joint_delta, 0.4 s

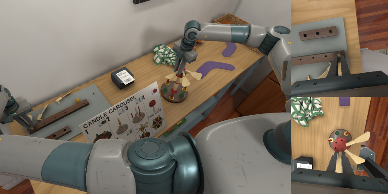R joints 92 22 -97 93 -89 83 133, 630 -64 225, 1 1 -100, -89 -45 -1, 19. L joints 59 74 -83 58 -83 69 -171, 480 761 47, -3 -4 -100, -47 88 -3, 11. Torso joints 816. Base. Camera -1 299 885, 57 -17 -80, -18 -98 9

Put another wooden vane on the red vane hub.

R515504509505514514500500 L500500500500501499500490 B500500500
